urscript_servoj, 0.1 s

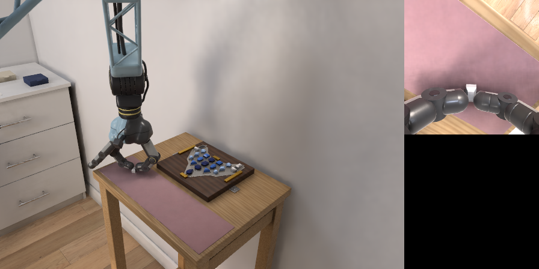R joints -1 52 26 103 -39 34 -63, 678 231 890, 1 0 -100, -41 91 0, 5, tips 0 -16 158, 30 122 160, 0 12 160, -30 120 161. Torso joints 613. Camera 155 -405 1449, 70 53 -48, 61 -79 3
servoj([-0.0167, 0.9044, 0.4556, 1.8039, -0.6755, 0.5890, -1.0987])
rq_move(247)
set_thumb([0.000, -0.016, 0.158])
set_index([0.030, 0.122, 0.160])
set_middle([0.000, 0.012, 0.160])
set_ring([-0.030, 0.120, 0.161])
set_torso([0.613])

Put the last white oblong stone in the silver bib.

rq_move(252)
set_thumb([0.000, -0.016, 0.157])
set_index([0.030, 0.120, 0.161])
set_middle([0.000, 0.010, 0.160])
set_ring([-0.030, 0.117, 0.164])
